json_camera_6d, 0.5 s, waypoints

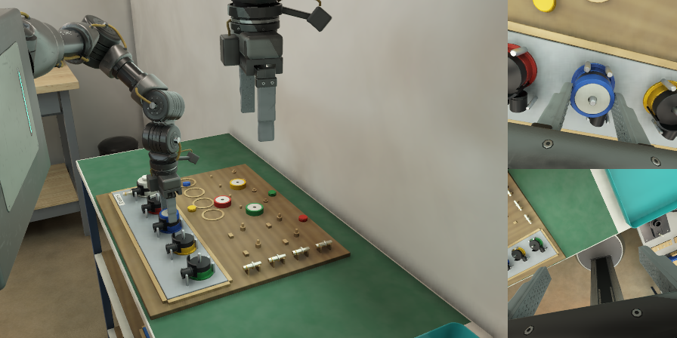R 3 -73 708, 1 91 42, 21 41 -89, 110. L -221 114 1318, 1 91 42, 44 37 -82, 49. Base. Camera 1539, -1 -91 -42
{"right": {"position": [0.003, -0.073, 0.708], "rotation": [0.979, -0.097, 0.181, 0.205, 0.408, -0.890], "gripper": 0.110}, "left": {"position": [-0.221, 0.114, 1.318], "rotation": [0.896, -0.197, 0.397, 0.443, 0.368, -0.817], "gripper": 0.049}, "base": [0.000, 0.000, 0.000]}

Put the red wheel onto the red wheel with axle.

{"right": {"position": [0.003, -0.073, 0.708], "rotation": [0.979, -0.098, 0.181, 0.205, 0.408, -0.890], "gripper": 0.110}, "left": {"position": [-0.221, 0.113, 1.317], "rotation": [0.896, -0.200, 0.396, 0.443, 0.364, -0.819], "gripper": 0.064}, "base": [0.000, 0.000, 0.000]}
